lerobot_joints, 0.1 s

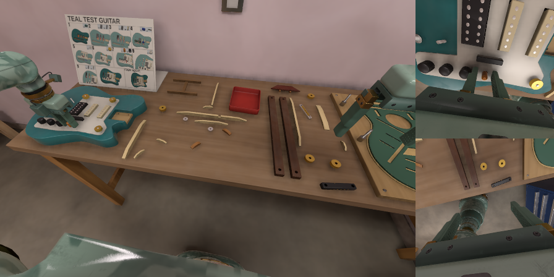R joints 116 61 -88 120 -117 126 -163, 393 -265 1120, 0 0 -100, 0 -100 0, 110. L joints 91 73 -97 68 120 -92 19, 463 588 920, 0 0 -100, -4 -100 0, 30. Torso joints 329. Base. Head 10 52. Camera 144 13 1358, 61 11 -79, 17 -98 0
{"right_j1.pos": 115.9, "right_j2.pos": 60.6, "right_j3.pos": -87.9, "right_j4.pos": 120.4, "right_j5.pos": -117.1, "right_j6.pos": 125.9, "right_j7.pos": -162.8, "right_grip.pos": 100, "left_j1.pos": 90.6, "left_j2.pos": 72.9, "left_j3.pos": -96.6, "left_j4.pos": 67.7, "left_j5.pos": 120.4, "left_j6.pos": -91.9, "left_j7.pos": 19.4, "left_grip.pos": 27, "t1.pos": 328.6, "forward.pos": 0.0, "left.pos": 0.0, "turn_left.pos": 0.0, "pan.pos": 10.0, "tilt.pos": 52.0}

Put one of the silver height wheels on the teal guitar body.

{"right_j1.pos": 115.8, "right_j2.pos": 60.7, "right_j3.pos": -87.9, "right_j4.pos": 120.4, "right_j5.pos": -117.1, "right_j6.pos": 125.9, "right_j7.pos": -162.8, "right_grip.pos": 100, "left_j1.pos": 91.8, "left_j2.pos": 73.5, "left_j3.pos": -96.2, "left_j4.pos": 69.0, "left_j5.pos": 120.7, "left_j6.pos": -93.8, "left_j7.pos": 21.0, "left_grip.pos": 27, "t1.pos": 328.7, "forward.pos": -0.1, "left.pos": 0.0, "turn_left.pos": 0.0, "pan.pos": 9.9, "tilt.pos": 52.0}
